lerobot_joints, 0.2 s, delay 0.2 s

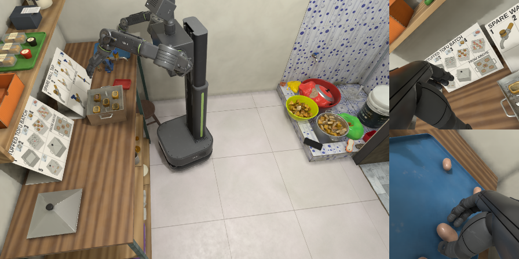R joints 118 117 -133 75 104 -38 -37, 275 -686 25, 0 0 -100, 98 -22 0, 31, tips 13 17 105, 20 61 105, 5 61 105, -8 34 55, -18 32 50. L joints 151 39 -122 108 104 -70 61, 488 140 436, 0 0 -100, -100 0 0, 81, tips 13 10 103, 18 -89 104, 3 -90 105, -11 -90 102, -24 -88 86. Torso joints 740. Base. Camera 476 1242 1266, -25 -55 -80, -91 42 0
{"right_j1.pos": 117.9, "right_j2.pos": 117.2, "right_j3.pos": -132.7, "right_j4.pos": 75.4, "right_j5.pos": 104.4, "right_j6.pos": -37.5, "right_j7.pos": -37.0, "right_grip.pos": 38, "right_thumb_x.pos": 12.8, "right_thumb_y.pos": 17.4, "right_thumb_z.pos": 104.7, "right_index_x.pos": 20.0, "right_index_y.pos": 60.7, "right_index_z.pos": 105.2, "right_middle_x.pos": 5.2, "right_middle_y.pos": 61.2, "right_middle_z.pos": 105.2, "right_ring_x.pos": -8.2, "right_ring_y.pos": 33.7, "right_ring_z.pos": 55.2, "right_little_x.pos": -17.6, "right_little_y.pos": 32.4, "right_little_z.pos": 49.7, "left_j1.pos": 151.0, "left_j2.pos": 38.8, "left_j3.pos": -121.8, "left_j4.pos": 107.9, "left_j5.pos": 103.6, "left_j6.pos": -69.5, "left_j7.pos": 61.5, "left_grip.pos": 100, "left_thumb_x.pos": 12.6, "left_thumb_y.pos": 10.3, "left_thumb_z.pos": 103.3, "left_index_x.pos": 17.7, "left_index_y.pos": -89.0, "left_index_z.pos": 104.3, "left_middle_x.pos": 3.3, "left_middle_y.pos": -89.5, "left_middle_z.pos": 105.3, "left_ring_x.pos": -10.5, "left_ring_y.pos": -90.1, "left_ring_z.pos": 102.1, "left_little_x.pos": -23.7, "left_little_y.pos": -87.9, "left_little_z.pos": 85.7, "t1.pos": 740.1, "forward.pos": 0.0, "left.pos": 0.0, "turn_left.pos": 0.0}

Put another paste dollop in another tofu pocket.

{"right_j1.pos": 119.0, "right_j2.pos": 117.0, "right_j3.pos": -134.1, "right_j4.pos": 74.6, "right_j5.pos": 105.2, "right_j6.pos": -37.4, "right_j7.pos": -38.3, "right_grip.pos": 30, "right_thumb_x.pos": 12.8, "right_thumb_y.pos": 22.4, "right_thumb_z.pos": 104.7, "right_index_x.pos": 20.0, "right_index_y.pos": 57.2, "right_index_z.pos": 105.2, "right_middle_x.pos": 5.2, "right_middle_y.pos": 57.2, "right_middle_z.pos": 105.2, "right_ring_x.pos": -9.1, "right_ring_y.pos": 33.7, "right_ring_z.pos": 55.3, "right_little_x.pos": -18.2, "right_little_y.pos": 32.4, "right_little_z.pos": 49.7, "left_j1.pos": 151.0, "left_j2.pos": 38.8, "left_j3.pos": -121.8, "left_j4.pos": 108.0, "left_j5.pos": 103.6, "left_j6.pos": -69.6, "left_j7.pos": 61.5, "left_grip.pos": 100, "left_thumb_x.pos": 12.6, "left_thumb_y.pos": 10.3, "left_thumb_z.pos": 103.3, "left_index_x.pos": 17.7, "left_index_y.pos": -89.0, "left_index_z.pos": 104.3, "left_middle_x.pos": 3.3, "left_middle_y.pos": -89.5, "left_middle_z.pos": 105.3, "left_ring_x.pos": -10.5, "left_ring_y.pos": -90.1, "left_ring_z.pos": 102.1, "left_little_x.pos": -23.7, "left_little_y.pos": -87.9, "left_little_z.pos": 85.7, "t1.pos": 740.1, "forward.pos": 0.0, "left.pos": 0.0, "turn_left.pos": 0.0}
